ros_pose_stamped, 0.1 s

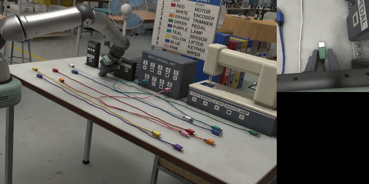R 725 70 817, -1 50 -87, 100 2 0, 22. Base. Camera -611 -1223 1364, 75 58 -32, 64 -75 14
pose: {position: {x: 0.7248, y: 0.0704, z: 0.8168}, orientation: {x: -0.677, y: -0.690, z: -0.180, w: 0.183}}
gripper: {position: 0.0218}
base: {forward: 0.0000, left: 0.0000, turn_left: 0.000}

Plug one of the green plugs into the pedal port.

pose: {position: {x: 0.7247, y: 0.0707, z: 0.8167}, orientation: {x: -0.676, y: -0.691, z: -0.180, w: 0.183}}
